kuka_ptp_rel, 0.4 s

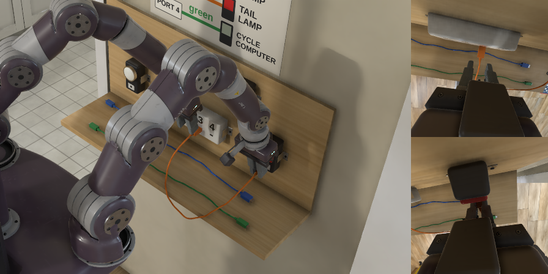R joints 9 32 6 105 8 20 -16, 521 -252 112, 28 0 -96, 1 -100 0, 13. L joints -31 34 4 97 -19 30 47, 501 -31 141, 31 0 -95, 1 -100 0, 29. Torso joints 724. Base. Camera -520 -880 1225, 60 47 -65, 65 -76 6

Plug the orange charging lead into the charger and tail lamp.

R: PTP_REL {A1 -0.41, A2 2.07, A3 -0.68, A4 -2.82, A5 -1.69, A6 1.45, A7 1.94}
R: GRIP(0.3)
L: PTP_REL {A1 0.14, A2 0.41, A3 -0.10, A4 -0.43, A5 0.28, A6 0.16, A7 -0.40}
